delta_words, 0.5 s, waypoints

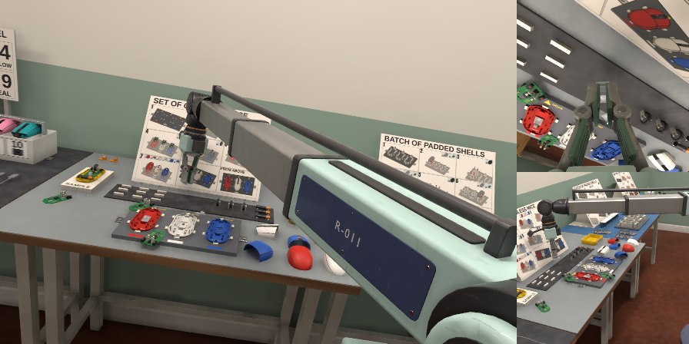R -155 409 1018, -5 99 -16, 84 13 53, 7. Camera 1275, 5 33 94, 99 -16 0

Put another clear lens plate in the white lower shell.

R right 12 up 2 near 79 tipaway 2 ccw 56 tipleft 8 close 7
